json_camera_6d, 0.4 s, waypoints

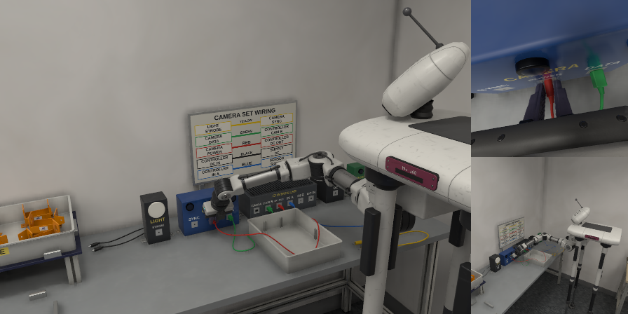R -87 254 1705, -20 62 76, 91 -16 37, 15. Base. Camera 838, -3 -95 -32
{"arm": {"position": [-0.087, 0.254, 1.705], "rotation": [-0.350, -0.768, 0.536, 0.915, -0.157, 0.372], "gripper": 0.015}, "base": [0.000, 0.000, 0.000]}

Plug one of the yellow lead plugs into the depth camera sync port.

{"arm": {"position": [-0.086, 0.250, 1.700], "rotation": [-0.358, -0.765, 0.536, 0.911, -0.160, 0.379], "gripper": 0.026}, "base": [0.000, 0.000, 0.000]}
